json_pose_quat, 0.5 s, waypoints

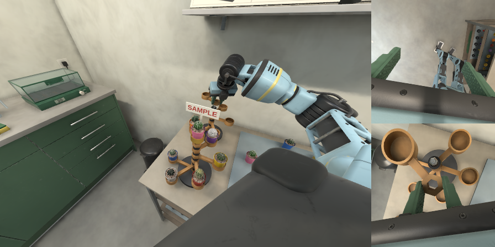R 536 -475 269, 38 -20 -91, -49 -87 -1, 31. L 334 396 421, 0 0 -100, 26 -97 0, 110. Base. Head -32 40. Camera 150 -45 590, 65 -41 -64, -53 -85 0
{"right": {"position": [0.536, -0.475, 0.269], "rotation": [0.050, 0.945, -0.246, 0.212], "gripper": 0.031}, "left": {"position": [0.334, 0.396, 0.421], "rotation": [0.001, 0.991, 0.131, 0.002], "gripper": 0.110}, "base": [0.000, 0.000, 0.000], "head": [-0.559, 0.698]}

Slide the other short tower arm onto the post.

{"right": {"position": [0.550, -0.462, 0.275], "rotation": [0.104, 0.851, -0.479, 0.190], "gripper": 0.019}, "left": {"position": [0.334, 0.396, 0.420]}}
